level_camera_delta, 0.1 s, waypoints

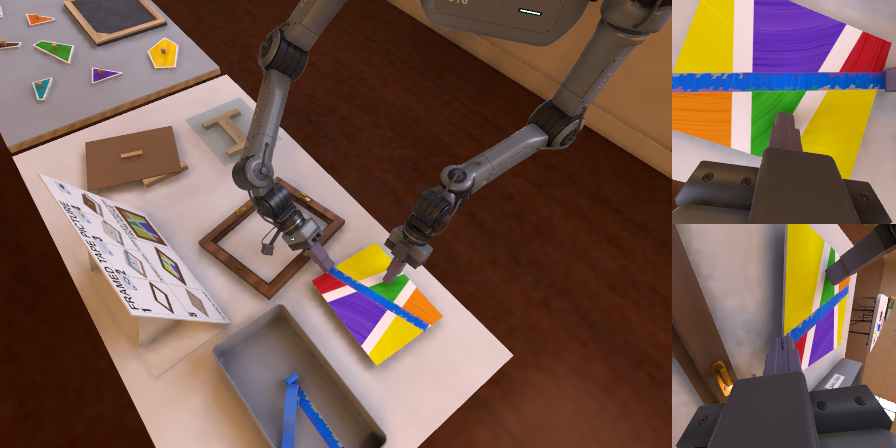R 18 926 560, 63 64 -44, 52 -77 -36, 1. L 173 921 524, -35 87 -35, -71 0 70, 0. Base. Camera 960, 4 80 59, 100 -4 0

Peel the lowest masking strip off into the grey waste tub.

R496504503501500501499 L500504501500501500500 B500500500
